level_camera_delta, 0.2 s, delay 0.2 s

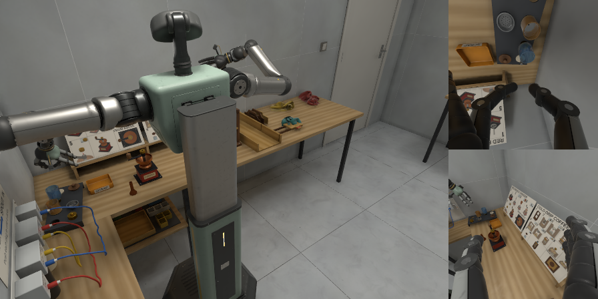R -139 429 1596, -94 34 -2, -4 -6 100, 126, tips 0 -75 145, 23 74 147, 0 74 147, -23 74 147. L -818 699 1042, -37 87 32, -85 -18 -49, 17, tips 0 18 144, 23 -103 129, 0 -17 147, -23 -102 129. Base. Camera 997, -2 52 85, 100 3 0

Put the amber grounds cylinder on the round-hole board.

R500500500 L483612488464525478501t500500500m500500499r500500500 B500500500
